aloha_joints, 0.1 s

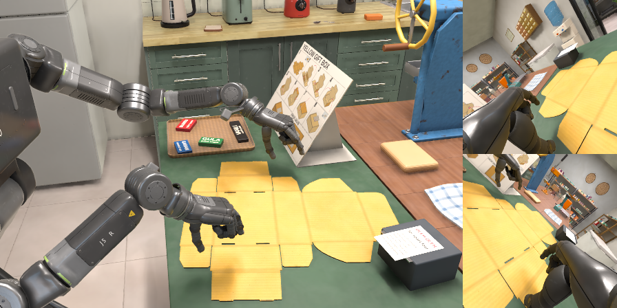R joints 37 26 -39 103 30 -69 20, 533 -94 79, 15 7 -99, 89 42 17, 51, tips 15 2 124, 16 93 125, 6 44 74, -10 40 66, -21 39 60. L joints 48 30 -27 62 62 -44 -25, 688 267 87, 34 -16 -93, -84 39 -37, 51, tips 15 -2 124, 15 -93 125, 6 -44 74, -10 -40 66, -21 -39 60. Torso joints 346. Base. Camera 620 -810 688, -7 87 -49, 100 6 -3
[0.839, 0.516, -0.480, 1.087, 1.079, -0.767, -0.440, 0.53, 0.015, -0.002, 0.124, 0.015, -0.093, 0.125, 0.006, -0.044, 0.074, -0.010, -0.040, 0.066, -0.021, -0.039, 0.060, 0.654, 0.459, -0.681, 1.802, 0.522, -1.211, 0.342, 0.54, 0.015, 0.002, 0.124, 0.016, 0.093, 0.125, 0.006, 0.044, 0.074, -0.010, 0.040, 0.066, -0.021, 0.039, 0.060, 0.346, 0.000, 0.000, 0.000]

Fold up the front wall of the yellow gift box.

[0.828, 0.513, -0.479, 1.080, 1.083, -0.752, -0.454, 0.49, 0.015, -0.005, 0.124, 0.015, -0.089, 0.124, 0.006, -0.044, 0.075, -0.010, -0.040, 0.067, -0.021, -0.039, 0.060, 0.639, 0.460, -0.684, 1.793, 0.510, -1.187, 0.340, 0.50, 0.015, 0.005, 0.124, 0.016, 0.089, 0.125, 0.006, 0.044, 0.075, -0.010, 0.040, 0.067, -0.022, 0.039, 0.060, 0.346, 0.000, 0.000, 0.000]
